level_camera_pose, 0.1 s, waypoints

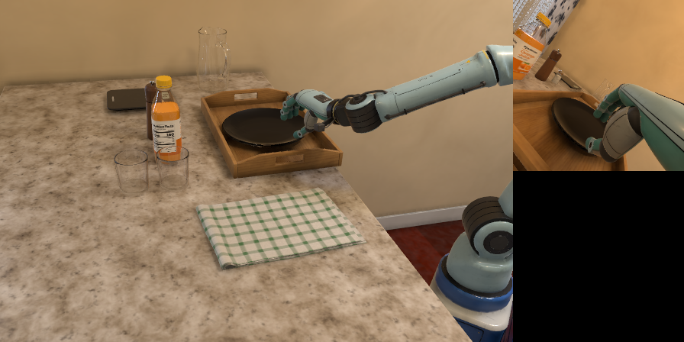R 122 601 1284, -34 82 46, -48 -58 66, 43, tips 18 25 147, 25 86 149, 5 86 149, -15 87 144, -32 90 130. Camera 693, 2 51 86, 100 -4 0
R531650571466582546452442566043t500500500i500500500m500500500r500500500l500500500

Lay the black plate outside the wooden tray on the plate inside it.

R533638567465581547452441565062t500489500i500511500m500511500r500511500l500508500
